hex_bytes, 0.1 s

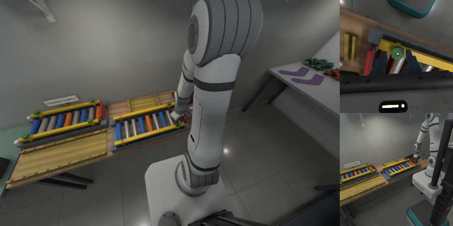R 59 626 409, 0 100 0, -73 0 -69, 40. Base. Camera 740, 0 79 61, 100 0 0

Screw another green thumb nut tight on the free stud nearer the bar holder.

84072E7B78027FE787A3F800800800
